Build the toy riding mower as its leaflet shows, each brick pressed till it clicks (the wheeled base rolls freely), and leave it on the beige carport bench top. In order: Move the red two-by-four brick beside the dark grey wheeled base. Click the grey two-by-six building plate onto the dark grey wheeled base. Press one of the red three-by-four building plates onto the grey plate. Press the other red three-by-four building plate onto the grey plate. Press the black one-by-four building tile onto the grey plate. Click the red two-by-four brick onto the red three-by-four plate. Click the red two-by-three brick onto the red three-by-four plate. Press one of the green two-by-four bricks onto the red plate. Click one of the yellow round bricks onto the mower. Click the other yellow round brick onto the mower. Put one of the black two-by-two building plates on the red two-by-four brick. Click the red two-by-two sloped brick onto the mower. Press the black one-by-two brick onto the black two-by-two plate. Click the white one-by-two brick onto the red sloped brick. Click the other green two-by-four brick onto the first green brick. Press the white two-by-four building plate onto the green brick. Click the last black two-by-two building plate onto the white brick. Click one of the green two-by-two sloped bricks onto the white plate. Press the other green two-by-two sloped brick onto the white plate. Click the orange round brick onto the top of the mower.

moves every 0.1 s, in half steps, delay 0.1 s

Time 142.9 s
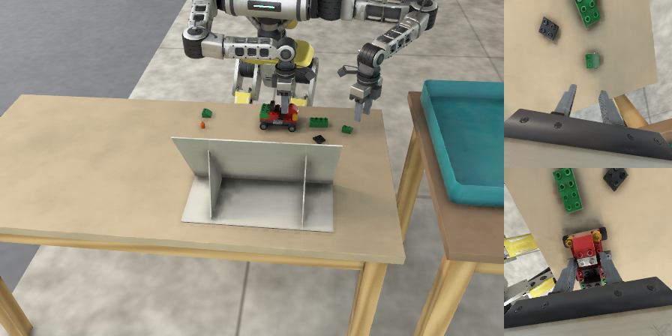C540 R522718589500600500486500401042e451661600 L584715569500600500569500573042e633652620

R421448490500474500500 L455498524498534501500
R388478482500466500540e398496523 L415500547498562501500
R373498471501462502540e391504533 L397506558500576500500
R377506464501460502540e444500521 L397518558502578499500e463496429
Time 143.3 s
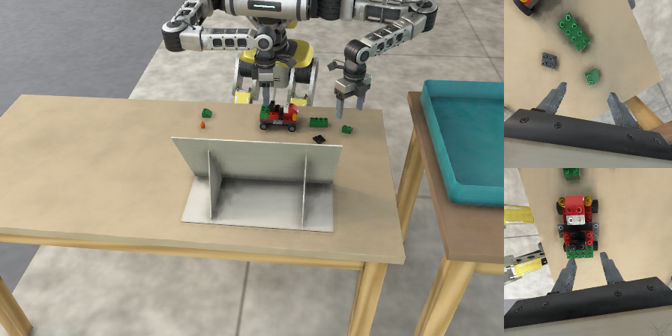C540 R499709585500600500511500401076e429657605 L568715577500600499591500540076e631651613

R383510454501460502512e414500541 L407540554502578499500e454500421
R382514446499460498500e422498543 L421556544500572500500e449506423
R389522438502460499500 L452548529501546502500
R397528430500460500500 L484526510
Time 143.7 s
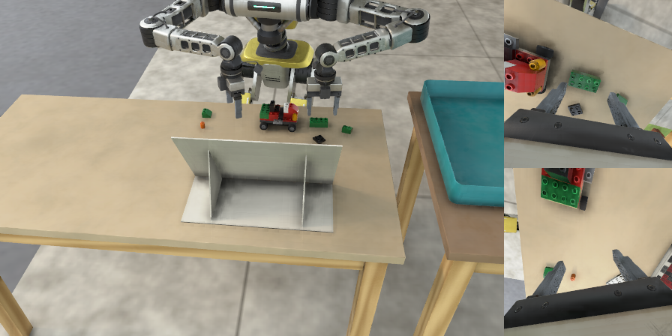C540 R473712573500600500540500408088e414657613 L552725586500600500600500492076e621652598

R403534424500460500500 L500510500
R407540421501460502500
R417546414498460501500
R430548415498462501500
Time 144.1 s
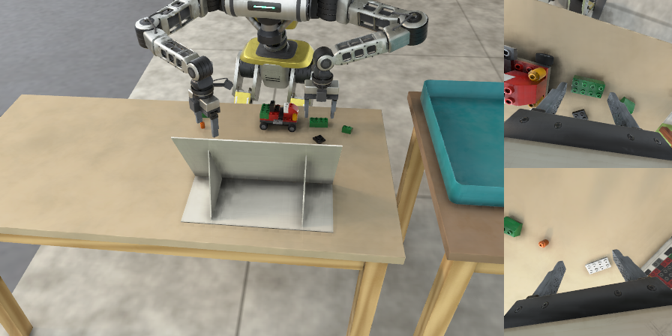C540 R453720555501600500565500424088e412660614 L552726586500600500600500491076e621653598

R459538447498476501500
R489524482
R501510498499498502500
R502504499
